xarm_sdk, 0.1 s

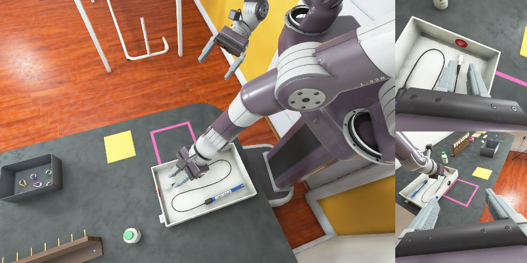R 327 -156 228, 65 61 -45, 71 -70 9, 94. L 488 145 48, 58 26 -77, 40 -92 0, 27. Camera 471 335 722, -10 -47 -88, -99 13 4
right.set_servo_cartesian([327.2, -156.4, 228.0, 168.6, -62.5, 55.7])
right.set_gripper_position(850)
left.set_servo_cartesian([487.9, 145.3, 48.2, -179.9, -39.6, 23.4])
left.set_gripper_position(244)

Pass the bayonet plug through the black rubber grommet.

right.set_servo_cartesian([327.1, -156.5, 228.0, 168.5, -62.5, 55.9])
left.set_servo_cartesian([488.8, 147.2, 44.2, -179.9, -39.6, 23.7])
